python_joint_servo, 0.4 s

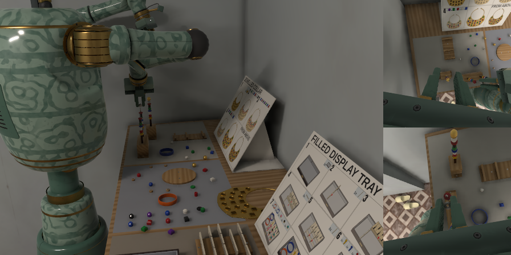R joints 90 19 -107 116 -143 65 38, 388 48 202, 29 41 -87, 81 -59 0, 13. L joints 100 32 -79 81 -113 100 -41, 557 124 408, 19 -34 -92, -86 -50 0, 26. Torso joints 454. Base. Camera -505 -1140 591, 67 67 -32, 70 -71 -4
right.servo_j([1.565, 0.328, -1.861, 2.021, -2.503, 1.142, 0.656])
right.gripper.move(0.013)
left.servo_j([1.738, 0.567, -1.383, 1.409, -1.969, 1.737, -0.710])
left.gripper.move(0.026)
torso.move(0.454)
base.move(0.000, 0.000, 0.000)

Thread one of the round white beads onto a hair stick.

right.servo_j([1.554, 0.279, -1.850, 1.946, -2.477, 1.129, 0.631])
right.gripper.move(0.010)
